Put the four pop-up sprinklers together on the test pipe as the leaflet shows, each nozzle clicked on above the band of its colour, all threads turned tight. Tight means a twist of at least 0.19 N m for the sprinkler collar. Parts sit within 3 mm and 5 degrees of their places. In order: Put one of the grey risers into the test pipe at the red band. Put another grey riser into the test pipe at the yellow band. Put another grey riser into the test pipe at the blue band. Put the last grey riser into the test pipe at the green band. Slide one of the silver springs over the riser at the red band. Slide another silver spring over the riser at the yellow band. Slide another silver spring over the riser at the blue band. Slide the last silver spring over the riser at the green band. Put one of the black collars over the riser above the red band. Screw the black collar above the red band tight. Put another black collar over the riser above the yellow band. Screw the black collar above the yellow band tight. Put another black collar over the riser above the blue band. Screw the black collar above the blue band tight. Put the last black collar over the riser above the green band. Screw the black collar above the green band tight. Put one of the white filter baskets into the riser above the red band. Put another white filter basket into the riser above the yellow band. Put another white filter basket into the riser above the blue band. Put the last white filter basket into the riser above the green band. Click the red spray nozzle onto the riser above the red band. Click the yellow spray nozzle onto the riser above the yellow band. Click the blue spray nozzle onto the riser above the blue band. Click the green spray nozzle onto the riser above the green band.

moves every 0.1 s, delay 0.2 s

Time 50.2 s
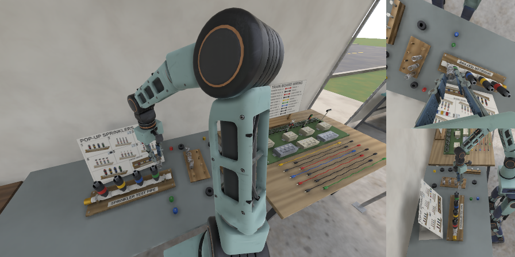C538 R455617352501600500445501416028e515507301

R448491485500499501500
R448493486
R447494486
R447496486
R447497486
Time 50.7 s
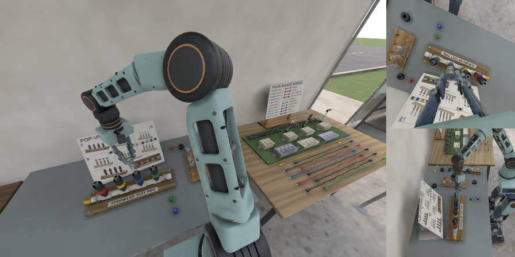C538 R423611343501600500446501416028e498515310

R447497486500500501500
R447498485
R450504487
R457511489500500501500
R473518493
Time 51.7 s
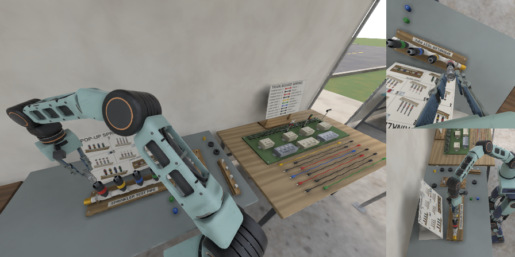C538 R384619333500600500445500416028e469534313

hold
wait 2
R501504500
R501508499
R501512500e500504505
R500513500
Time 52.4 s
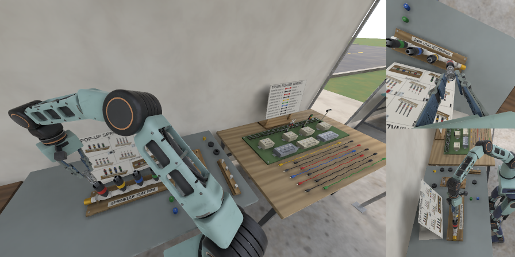C538 R384620333500600500445500416028e469535313

R500516500
R500518500
R500524500
R500529500
R500531500
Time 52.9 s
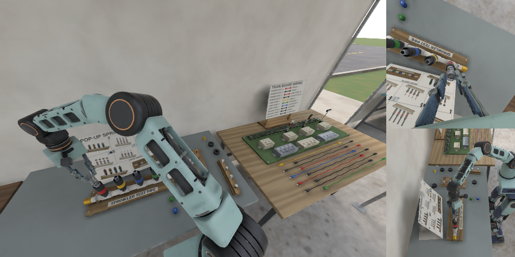C538 R384629333500600500445500416028e468538315

R499528500
R500521500
R500513500
R500506500
hold
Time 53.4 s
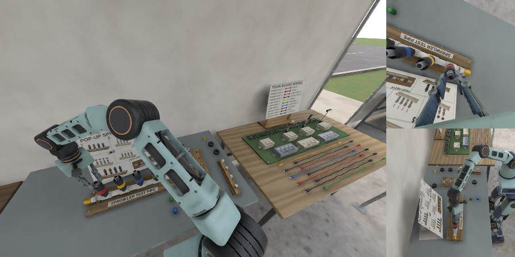C538 R384643333500600500446500416028e465542317

hold
hold
R500499500500500500522
hold
R500500500
hold
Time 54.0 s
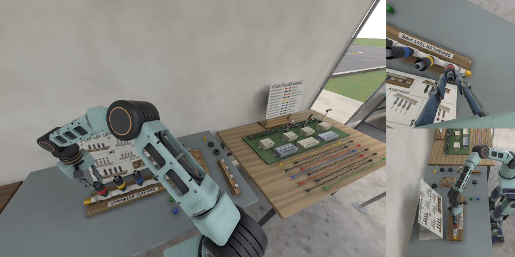C538 R384644333500600500446500416030e465542317

hold
hold
R500496500
R500489500
R504482502
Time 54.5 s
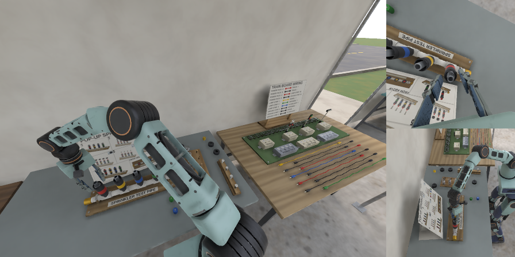C538 R384644333500600500446500416050e465542317

R511476504
R522480509
R536490514e530479508
R546499519
R550501521
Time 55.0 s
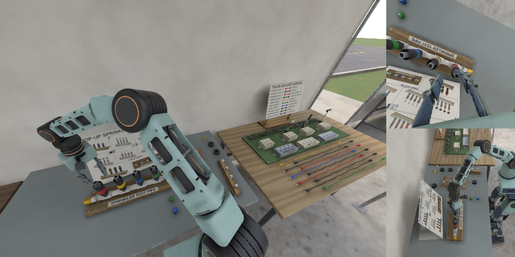C538 R394634337500600500446500416050e475533318

R550501520
R548501519
R549502519500500499500
R550502519
R549501520e531489500
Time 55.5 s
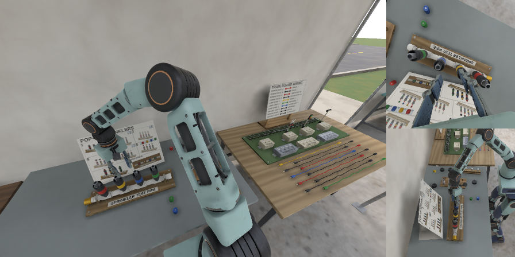C538 R421635347499600500446500416050e494522319

R548501520e529491500
R549501520e528491498
R549501519
R548501519
R549501520
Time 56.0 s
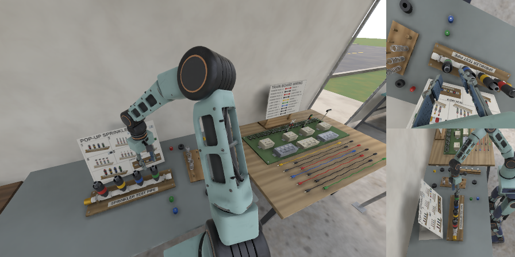C538 R448636358499600500446499416050e510517318

R548501519
R549501520
R549501520
R549502520
R548505519e522502502
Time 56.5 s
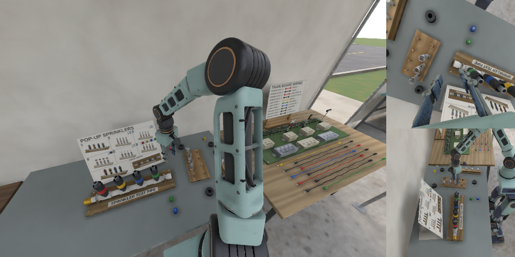C538 R476636369499600500446499416050e523514316

R546511519e521505506
R538521516e516509511
R526532511501500499500e510513517
R514534506
R505527502
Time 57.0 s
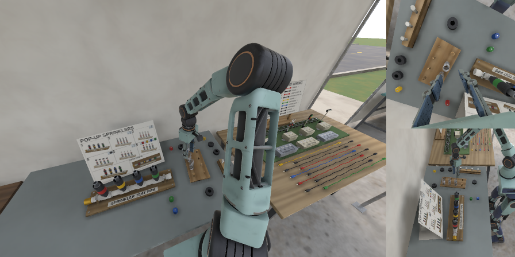C538 R497643378499600499446499416050e532516319

R501518500
R500509500
R500504500
R500501500
hold
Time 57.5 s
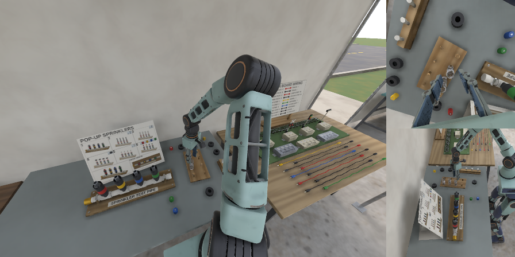C538 R499655379500600500446500416050e533522326

hold
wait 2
R499506501
R499512501
R500513502
R500510501
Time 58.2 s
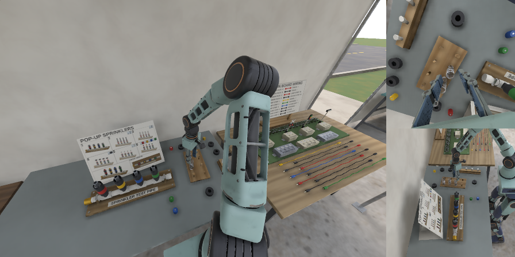C538 R499657379500600500446500416050e532523327

R499506501
R499502500
hold
R500500499500500500471
R500500500
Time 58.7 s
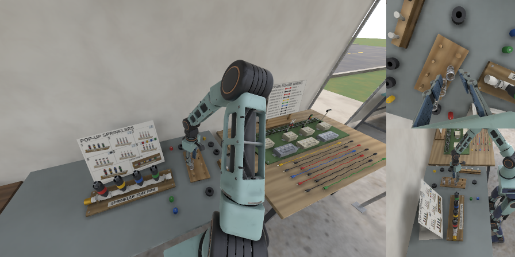C538 R499660379500600500446500416050e532525329

hold
hold
hold
hold
hold
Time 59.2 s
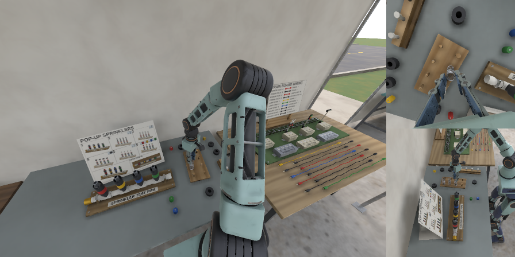C538 R499660379500600500446500416028e532525329

R501500500500500500504
hold
R500500500
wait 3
R500493500
R500484500
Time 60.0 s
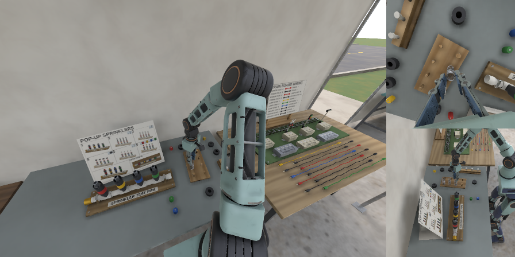C538 R499660379500600500446500416028e532525329

R499471499
R497460498
R491454496
R483454493
R473459489
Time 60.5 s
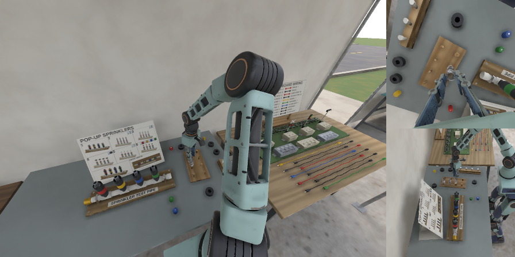C538 R499648379500600501446500416028e532519322

R465466486
R459473484
R457477482e487495492
R455480481
R456481482
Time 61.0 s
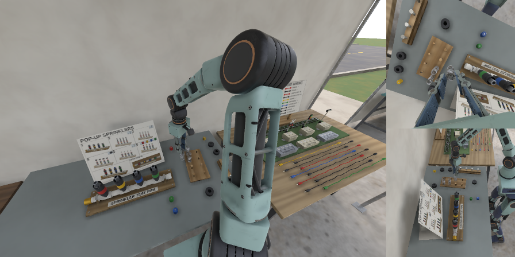C538 R480626372500600500446501416028e525511310

R454483481
R454484481
R454486481
R453488480
R453490480
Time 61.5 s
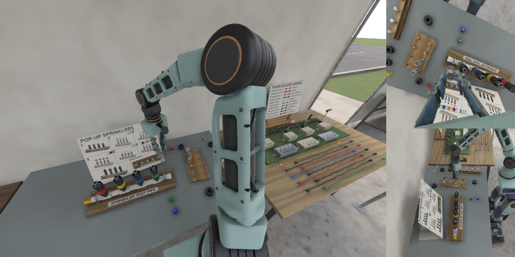C538 R455616361501600500446501416028e515510308

R453492480
R452494480
R452495480e476512511
R452496480
R452498481499500501500
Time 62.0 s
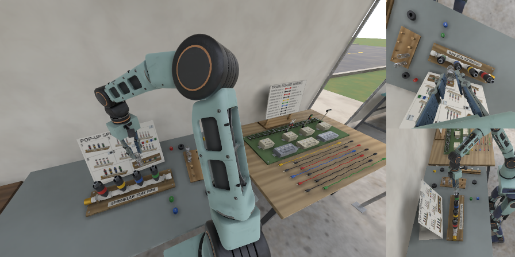C538 R429611350501600500445501416028e502515313

R457505482
R465513485
R478518491
R490519497
R498514500
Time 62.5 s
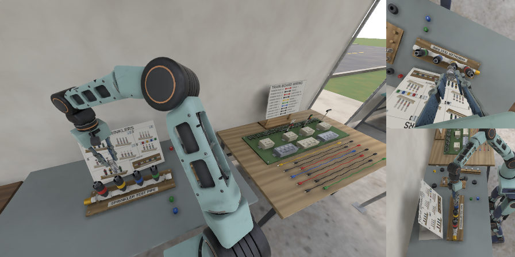C538 R406614341501600500445500416028e487523316

R500507500
hold
hold
hold
hold
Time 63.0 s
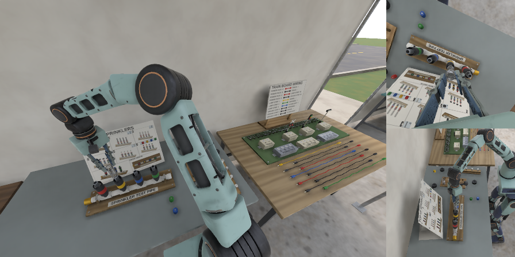C538 R405619340500600500445500416028e486524317

hold
R500504501
R500508501
R500512501
R501513500
R500515500
R500518500
R500524500
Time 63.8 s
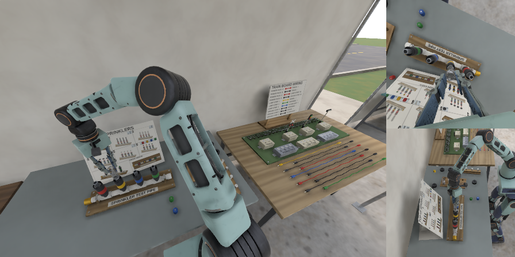C538 R405625341500600500446500416028e485526318

R500529500
R499530500
R500528500
R500520500e497508507
R500513500
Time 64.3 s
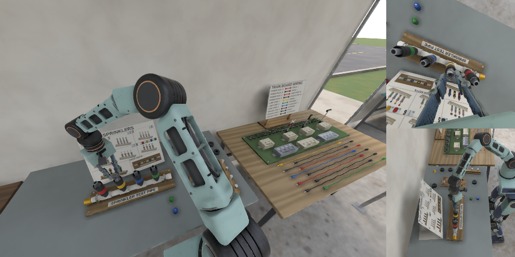C538 R405639341501600500446500416028e481531321

R500505500
hold
hold
hold
R500500500500500500522
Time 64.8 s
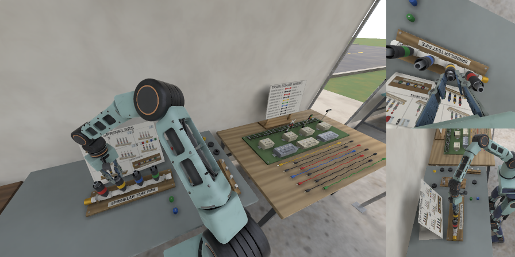C538 R405644341500600500446500416028e481533323

hold
hold
hold
hold
hold
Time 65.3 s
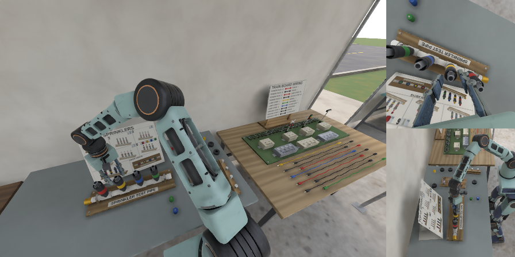C538 R405644341500600500446500416050e481533323

R500499500
R500493500
R501485501
R508478505
R516477510
R530486517500501500500
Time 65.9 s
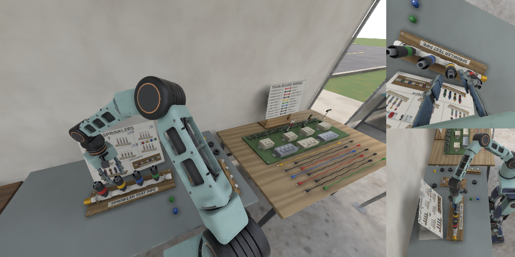C538 R407638342500600500446500416050e484530321

R541496523500503500500
R547501527500503500500
R547502528500502500500
R547502528500503499500e529494504
R547501528500503499500
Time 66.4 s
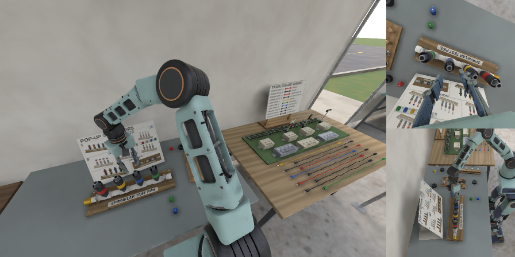C538 R428635354499600500443500418050e499522321

R547501528500503499500
R546502527
R546502527500502500500
R547501527500503500500
R547501527500503499500
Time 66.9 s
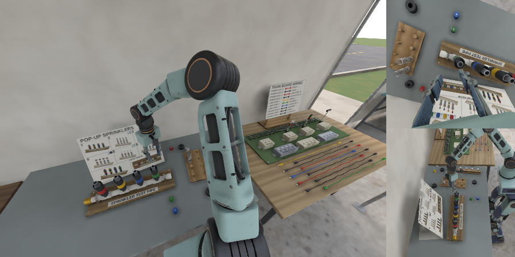C538 R454636369499600500439500421050e514519322

R547502528500503499500e523502505
R547502528e524504506
R546502527500502500500
R545506527500503500500
R542514525500503499500
